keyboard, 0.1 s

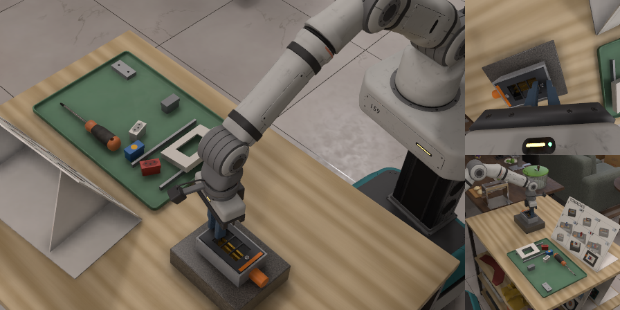R 45 1215 887, 0 100 0, -50 0 86, 16. Camera 1320, 5 75 66, 100 -6 0

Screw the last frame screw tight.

> a1 x16
